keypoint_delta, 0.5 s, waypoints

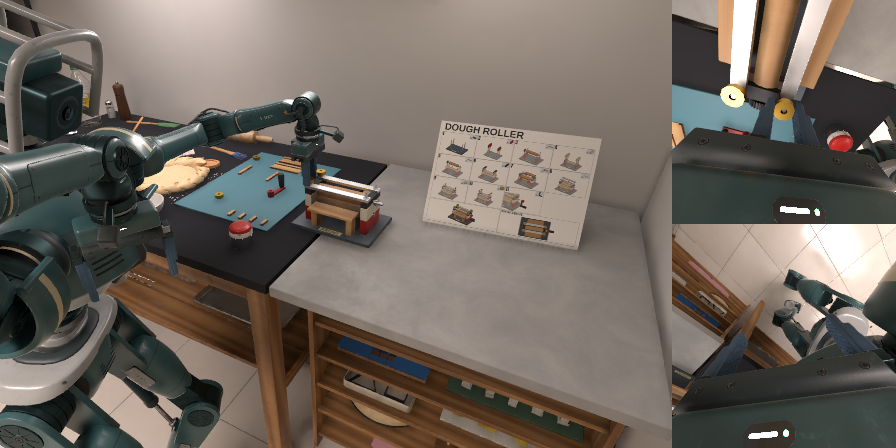R -324 439 545, 0 100 -1, -83 0 -56, 110. L -74 532 1106, 0 100 1, -42 1 -91, 25. Base. Camera 1573, 0 52 85, 100 0 0

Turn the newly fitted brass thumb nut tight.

R500500500500500500500500500 L500500500501500541503500461 B500500500
